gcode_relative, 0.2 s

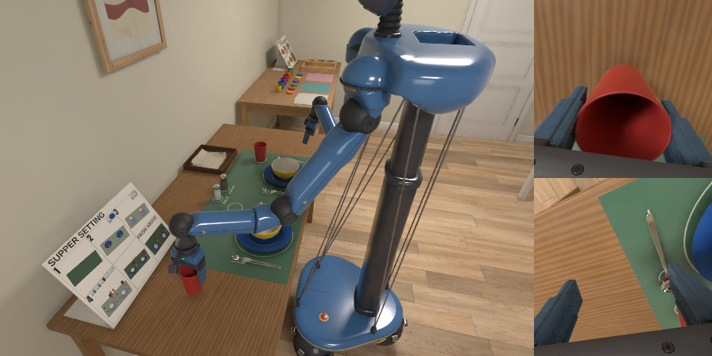R 302 -531 902, 22 -11 -97, 22 97 -6, 92. L 542 487 866, 1 1 -100, 99 -15 1, 74. Base. Camera 126 1085 1719, 21 -80 -56, -97 -25 -1

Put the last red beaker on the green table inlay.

T2 G91 G1 X7.3 Y-35.2 Z1.7 A0.3 B0.0 C0.8 S70.3
